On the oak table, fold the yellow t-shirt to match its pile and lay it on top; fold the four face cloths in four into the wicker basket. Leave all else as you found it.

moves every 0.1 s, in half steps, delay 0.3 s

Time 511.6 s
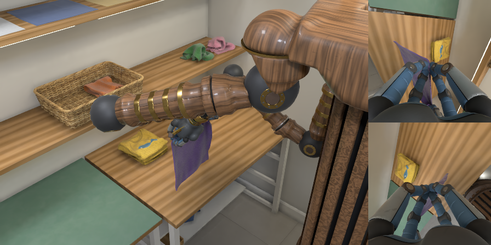C533 R519718600466588532536544418000t500489677i511497680m498509679r490497680e619708527 L483720559456579543411457488000t500509680i512499680m502491683r489502682e443628463

R536498468 L528498464
R536498466 L530500462
R534500466 L530502462
R532502466 L528504464
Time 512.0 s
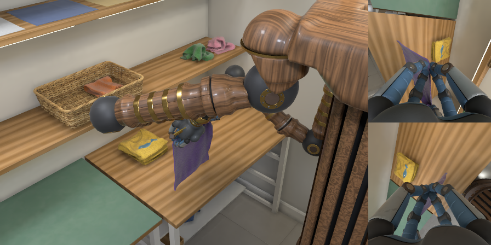C533 R522718597466588532536544418000t500489677i511497680m498509679r490497680e625709531 L485720556456579543411457488000t500509680i512499680m502491683r489502682e443629462

R530508470 L522506470
R524510476 L516512476
R512518486 L506518486498500500500
R502524500498502498500 L496524498496500498500
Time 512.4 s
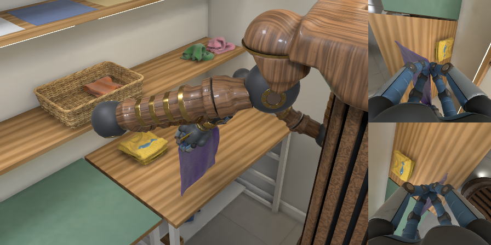C533 R528718589466588533536544418000t500489677i511497680m498509679r490497680e639708540 L492721549456579543411457488000t500509680i512499680m502491683r489502682e444632460

R490530516496502494500 L484532512496500496500
R478536526494500492500 L476536524494500494500
R472540528492500492500 L472538526494500494500
R474540530494502494500 L470538526494500494500e500496508
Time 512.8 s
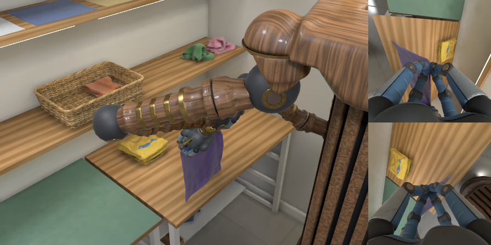C533 R531722586466588532536544418000t500489677i511497680m498509679r490497680e645707543 L493725546456580542410457489000t500509680i512499680m502491683r489502682e444634460

R476538530496502494500 L474538524494500494500e500498508
R480538528496502492500 L476538522496500494500e502502506
R480540526494502492500 L476538522496500494500
R478540524494502494500 L474540522494500494500
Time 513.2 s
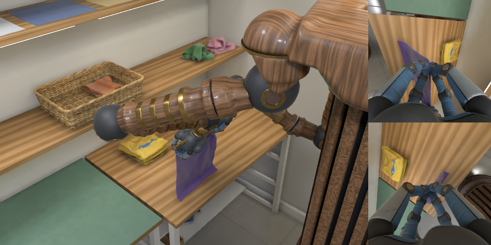C533 R525731591471592527539537415000t500489677i511497680m498509679r490497680e634709536 L487733552460583538409460490000t500509680i512499680m502491683r489502682e445634461

R478542524496502494500 L474540522496500494500
R480544526496502492500e420486460 L474542522496500496500
R480542526496502492500e416482464 L474542524496500496500
R478542524496502494500e422480476 L474542524496500494500
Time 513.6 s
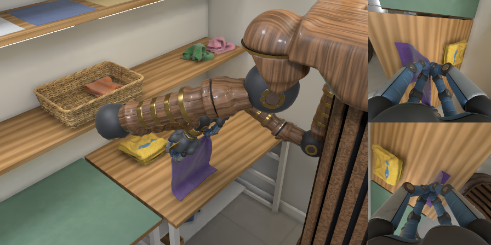C533 R519740597476595522540530414000t500489677i511497680m498509679r490497680e619708527 L482742557464586535407464492000t500509680i512499680m502491683r489502682e446635463

R478542528496502494500 L474540522496498494500
R478538528496500494500 L474538524496500496500
R478534528496500494500 L474536524496500496500
R476532528496502494500 L474532524496500496500
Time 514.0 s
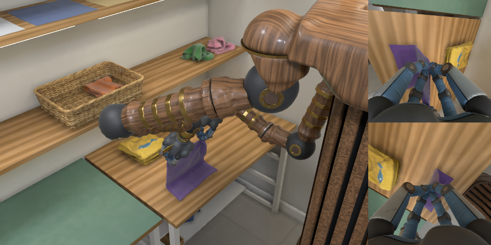C533 R514750602481597517542524412000t500489677i511497680m498509679r490497680e603705520 L476752563467589532406467493000t500509680i512499680m502491683r489502682e447637466

R476530528498502494500 L474528526496500496500
R476526528498502494500e450478530 L472526526496500496500
R478524528498502494500e454478534 L474526524
R480522528498500496500e452476532 L476524522498500498500
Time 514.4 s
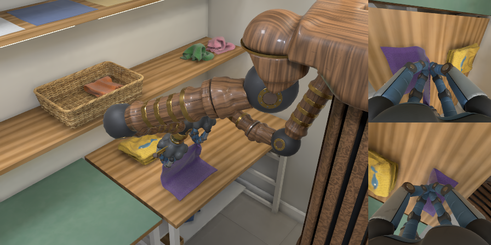C533 R508759607485598512543517411000t500489676i511497680m498509679r490497680e588700521 L470760568470591529405470494000t500509680i512499680m502490683r489502682e450640471

R480520526498500496500e460476536 L476520520496500496500
R480516524498502496500e468480542 L476518520
R482516524498502496500 L478516518498498498500
R484516522498500498500 L482514516498498498500
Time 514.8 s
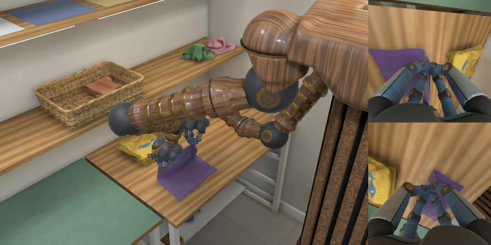C533 R502765613490599509543513411000t500489676i511497680m498509679r490497680e578696527 L464766574472592527404473495000t500509680i512499680m502490683r489502682e452641476

R484512518498500498500 L482512514498500498500
R490510516 L484512512498500498500
R494502512 L492506506
hold
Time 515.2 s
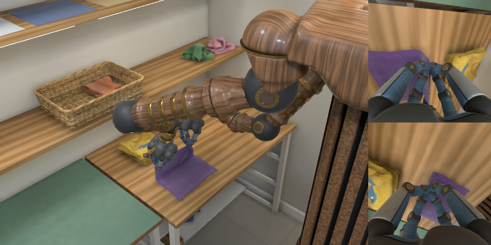C533 R497769618492599507544509410000t500489676i511497680m498509680r490497680e572691534 L460770579475594525403475495000t500509680i512499680m502490683r489502682e454642480

hold
hold
R504498500
R508500496500500498500 L504500492500500502500
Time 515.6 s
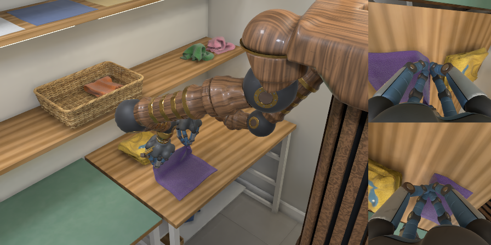C533 R495771620493600506544508410000t500489676i511497680m498509680r490497680e569689537 L457772581476594524403476495000t500509680i512499680m502490683r489502682e456643482

R516500488 L512502482502500504500
R524498478500498498500 L522502472506500506500e496508482
R530500472500496498500 L528502466508500508500e496512476
R532500468500494498500 L530502460508500510500e496520468
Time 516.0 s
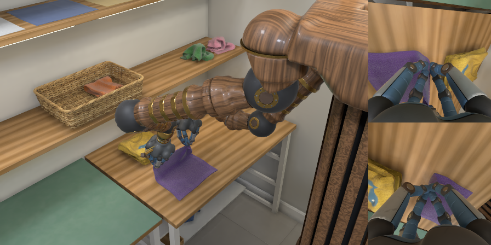C533 R496771619493600506544508411000t500489676i511497680m498509680r490497680e570689537 L458772581475594524403476495000t500509680i512499680m502490683r489502682e456643482

R534504464500494498500 L532506458510500512500e500530464
R536506462500492498500 L532506458512500514500e502532462
R538508462500492498500 L534508456512500514500e506536462
R538510462500490498500 L534510456514498514500e510540460
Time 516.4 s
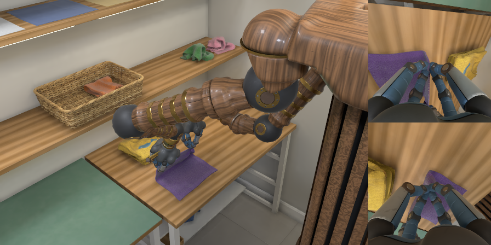C533 R501771613494600505547507412000t500489676i511497680m498509680r490497680e576694532 L463772574470591529405471494000t500509680i512499680m502490683r489502682e454645476

R536512464498488498500 L536514456514498516500
R536516464498488496500 L534516458514500516500
R534518466500488496500 L532520462516500516500
R532518468500486498500 L532522462516500516500
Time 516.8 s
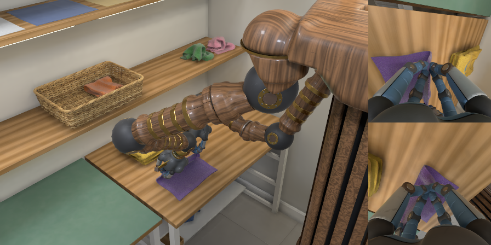C533 R508773605494600505553507416000t500489676i511497680m497509680r490497680e587700528 L470774566462585537408462491000t500509680i512499680m502490683r489501682e455652467

R532518470498488498500 L532522464514498514500r548499457
R530518474498490498500 L530520466512498514500
R528516476498490498500 L528520468512500512500
R526514478498492498500 L526518472510500510500
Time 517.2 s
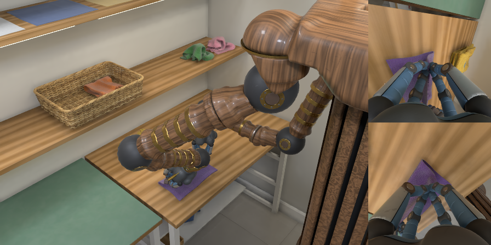C533 R514777597495600504562506422000t500489676i511497680m497509679r490497680e597704526 L476778558453575546413453487000t500509680i512498680m502490683r489501681e459662459

R524512482500494496500 L522516476508500508500
R516508488500494498500 L516512484506500506500
R510504496 L508504492
hold
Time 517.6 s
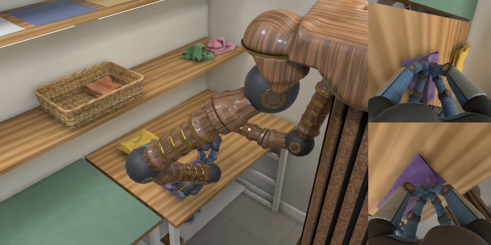C533 R519780591496600502568504426000t500489676i511497680m497509679r490497680e606706526 L482782551447567552417448482000t500509680i512498680m502490683r489501681e464670455

hold
hold
R504502498500502498500 L502502494
R504506494 L504506490502500502500
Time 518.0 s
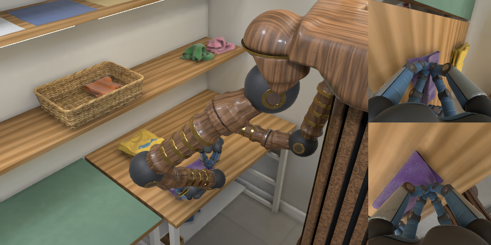C533 R521782589497600502570504428000t500489676i511497680m497509679r490497680e609707527 L484783550446565553418446481000t500509680i512498680m502490683r489501681e466672454

R506508492502504500500 L504508486502498504500
R508510492 L506510484502498504500
R508512492502504502500 L506510486
R508512492 L506510486502500502500
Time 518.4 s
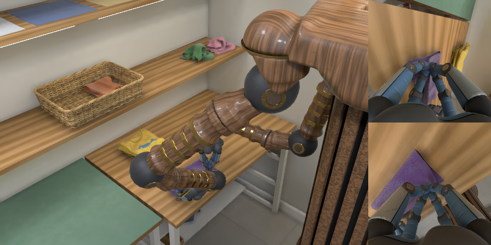C533 R521783588497600502569503428000t500489676i511497680m497509679r490497680e608707527 L484784549445564554418446481000t500509680i512498680m502490683r489501681e467673453

R508510494 L506510488504500502500
R506508496502502500500 L506508488
R504506498
L500500496500500502500
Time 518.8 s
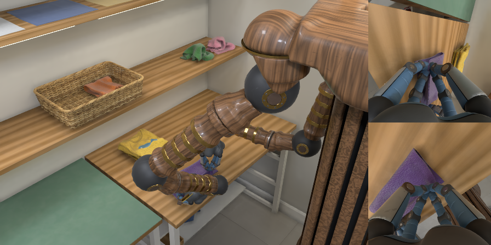C533 R522785586496600503568505426000t500489676i511497680m497509679r490497680e612707527 L485787546444563554419445480000t500509680i512498680m502490683r489501681e468675452

hold
hold
Rt500526481i454503460m503455461r545503460 Lt500466475i454502461m498552457r547499459
Rt500518488i466503473m503467474r534503473 Lt500477483i465502473m498538472r535499473
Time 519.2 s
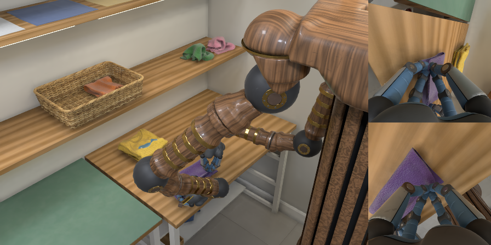C533 R522786586496600503567505426000t500489676i511497680m497509679r490497680e613708527 L486787545444562555419444480000t500509680i512498680m502490683r489501681e469676452

Rt500501497i491503490m503493491r508503490 Lt500498494i490502490m498511489r507499491
Rt500489502i510503498m503512499r489503498 Lt500510498i509502498m498487498r487499499
Rt500486503i513503499m503515500r486503499 Lt500516500i512502499m498482499r487499498
Rt500486504i514503501m503517502r484502501 Lt500516501i512503500m497485496r487499499
Rt500495501i508501501m501509501r491501501 Lt500509501i508501501m499492498r493500500
R502498498i502500501m500502501r498500501 Lt500501501i502500501m500500499r498500501
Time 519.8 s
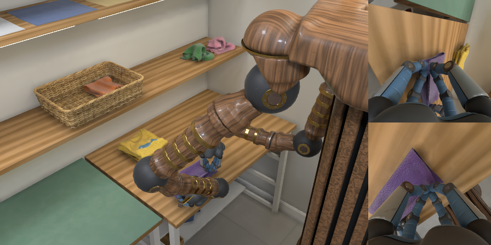C533 R522786586496600503567505426004t500487675i513498678m498511677r488498677e613708527 L485788545444562555419444480005t500512677i515498678m503487681r486501679e469676452

Lr501500501
Rt500501500 Lt500498500
Li499500500
hold
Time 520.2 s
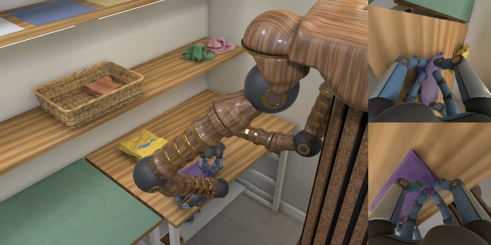C533 R522787586496600504567505426031t500475679i525501679m500525679r475500678e613708527 L485787545443562555420444480033t500526679i526500679m500474678r475500679e469676452

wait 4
L502498500
hold
hold
hold
R504484500500502500500t500494500i506500500m500506500r494500500 L512496488500500498500t500506500i505500500m500494500r494500500
R506468502500506500500t500489500i511500500m500511500r489500500 L522494478498500498500
R506460502500508500500t500485500i515500500m500515500r485500500 L526490474496500496500i505500500
R508458502498510500500 L526488474494500494500
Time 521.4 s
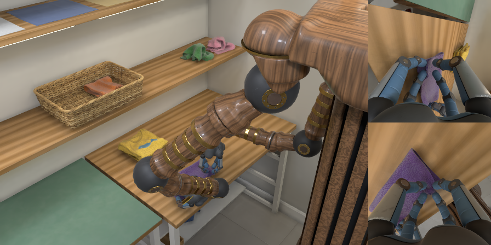C533 R522787586496600504567505426028t500476679i524500679m500524679r476500679e613708527 L485787545443562555420444480029t500524679i524500679m500476679r476500679e469676452

R508458502498512500500 L522478480492500492500
R508460504500514500500 L520468488488500490500
R508466504500518500500e490498492 L516460498486500486500
R510472504498520500500 L510454506486498484500
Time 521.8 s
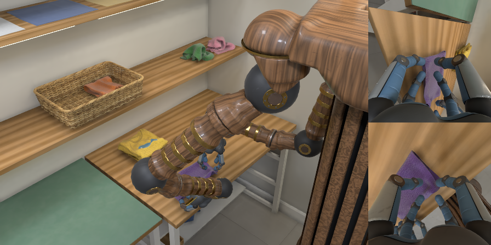C533 R524779586496600503562505422056t500462679i537500679m500537679r463500679e614708527 L490786539446565553418446481040t500530679i529500679m500470679r470500679e468675449

R508478504498522500500 L504452514484498484500
R512484506498526498500 L502454520484500484500
R510490504498528498500 L500456524486502486500
R510496504498528498500 L498460526486500486500
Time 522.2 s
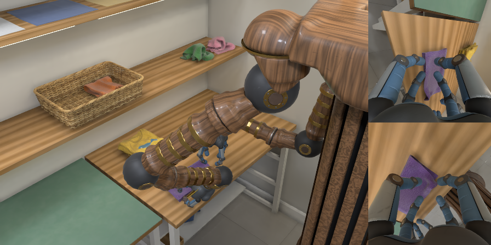C533 R525771587496600503552505415060t500460679i540500679m500540679r460500679e614708527 L494778538452575546413453486040t500530679i530500679m500470679r470500679e462668449

R510500504498530498500 L498466526486500486500
R510502504498530498500 L498470526488500486500
R508504504498528500500 L496474524488500488500
R508504504498526500500 L496478522490500490500
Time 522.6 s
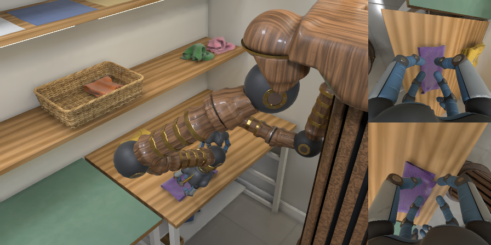C533 R527769588498600502533503406060t500460679i540500679m500540679r460500679e613708527 L494769543461585537408462491040t500530679i530500679m500470679r470500679e456660452

R508504502498524498500 L494482520492500492500
R506502500498520498500 L496484516492500492500
R502502500498512500500 L500490508
R502500500
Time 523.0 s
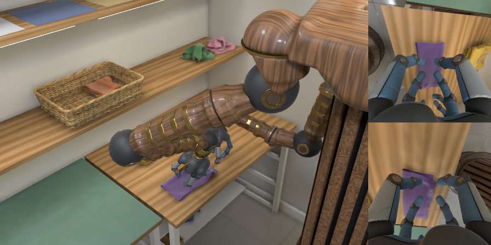C533 R528770589499600501511501401060t500460679i540500679m500540679r460500679e613707527 L493764548470591529405470494040t500530679i530500679m500470679r470500679e453654457

hold
hold
hold
hold
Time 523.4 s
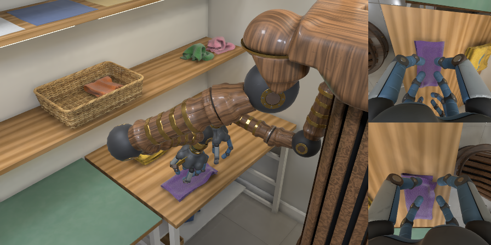C533 R529771590500600500501500400060t500460679i540500679m500540679r460500679e612707526 L492762550473593526404473495040t500530679i530500679m500470679r470500679e452651459

R502500498
hold
R502498498
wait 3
R502500498
R504500496 B501500500
R508498494 B503500500
R512498492 B506500500
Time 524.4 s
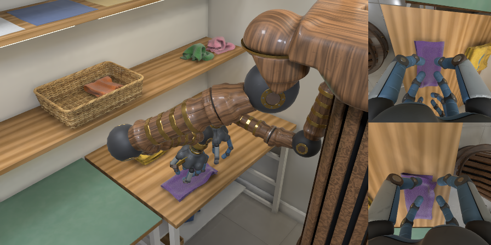C533 R529771589500600500502500400060t500460679i540500679m500540679r460500679e612707526 L492762550473593526404473495040t500530679i530500679m500470679r470500679e452651459

R514500490 B508500500
R516500488 B510500500
R518500484 B511500500
R520500482 B512500500
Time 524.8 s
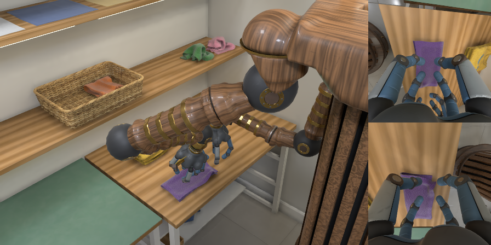C533 R529770589500600500502500400060t500460679i540500679m500540679r460500679e613708528 L491762551473593526404473495040t500530679i530500679m500470679r470500679e451651460

R522498480 B513500500
R524498480 B515500500
R524500480 B515500500
R524500480 B515500501
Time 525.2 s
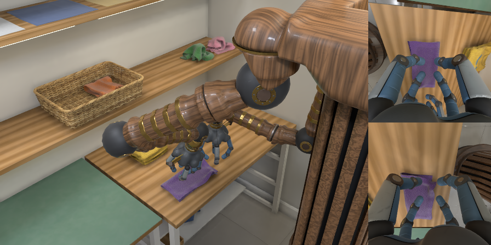C533 R529771589500600500502500400060t500460679i540500679m500540679r460500679e617709533 L487762555473593526404473495040t500530679i530500679m500470679r470500679e448651464

R524498478 B516500501
R526498478 B516500500
R524500478e536498520 B516500500
R524500478 B515500500
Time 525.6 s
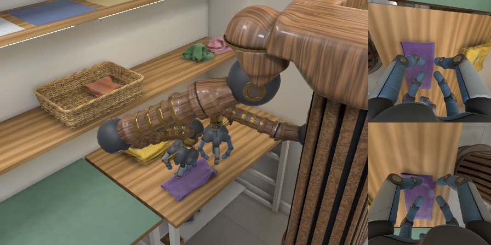C533 R529771589500600500502500400060t500460679i540500679m500540679r460500679e622709541 L482762559473593526404473495040t500530679i530500679m500470679r470500679e443651468

R522498480 B514500500
R520498482 B513500500
R520500482 B512500500
R516500484 B510500500
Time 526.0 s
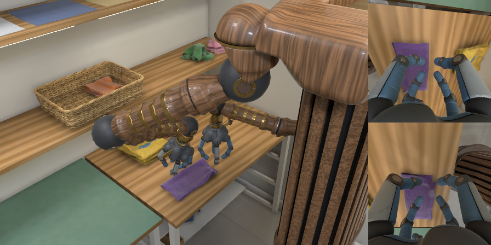C533 R529771589500600500502500400060t500460679i540500679m500540679r460500679e626708551 L477762564473593526404473495040t500530679i530500679m500470679r470500679e438651473

R514500488 B509500500
R512498490 B507500500
R510498492 B505500500
R506498494 B503500500
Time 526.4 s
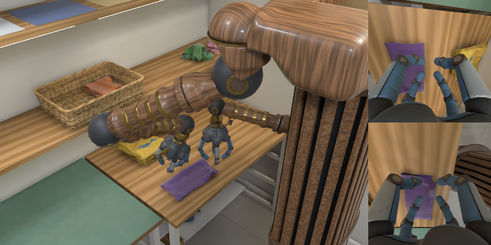C533 R529771589500600500502500400060t500460679i540500679m500540679r460500679e628707557 L474762568473593526404473495040t500530679i530500679m500470679r470500679e434651476

hold
hold
R506504494
R510510490
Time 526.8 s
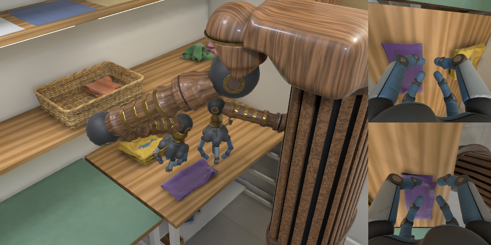C533 R529771589500600500502500400060t500460679i540500679m500540679r460500679e629707559 L472762569473593526404473495040t500530679i530500679m500470679r470500679e433651478

R510514488
R512516486
R514520484
R514522484
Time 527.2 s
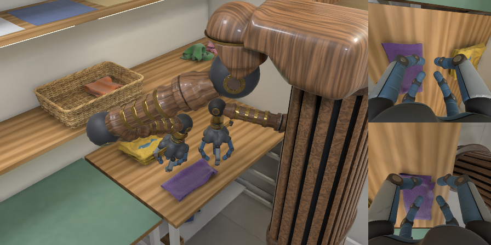C533 R530772588500600500502500400060t500460679i540500679m500540679r460500679e630707560 L472762569473593526404473495040t500530679i530500679m500470679r470500679e433651478

R514522484
R514524488
R512526490
R510526494
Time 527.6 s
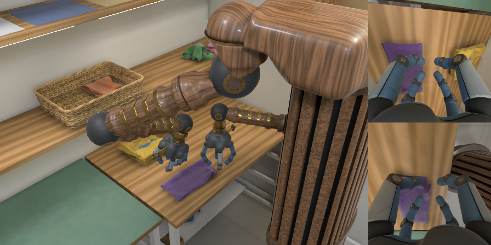C533 R532777585500600500502500400060t500460679i540500679m500540679r460500679e634706561 L473762569473593526404473495040t500530679i530500679m500470679r470500679e433651478

R508526498
R506526500
R506524502
R504520504
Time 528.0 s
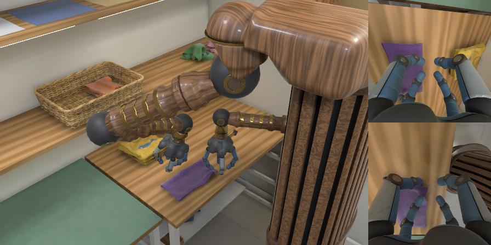C533 R535783583500600500502500400060t500460679i540500679m500540679r460500679e636705561 L473762569473593526404473495040t500530679i530500679m500470679r470500679e433651478

R502518504
R502514504
R502508506
R502502506
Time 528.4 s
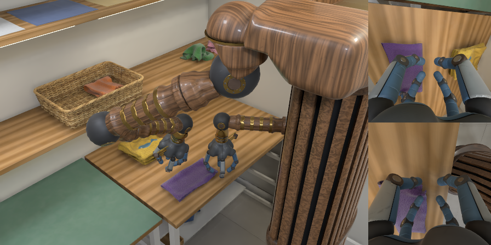C533 R535788584500600500502500400060t500460679i540500679m500540679r460500679e636705561 L472762569473593526404473495040t500530679i530500679m500470679r470500679e433651478

R504500506r500499500
R504500508
R504500508
R502498508
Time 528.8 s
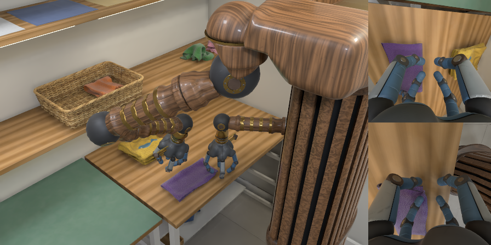C533 R535790585500600500502500400060t500460679i540500679m500540679r460501679e636705561 L472762569473593526404473495040t500530679i530500679m500470679r470500679e433651478

R502498508
R502500506r499498501
R502500502
hold
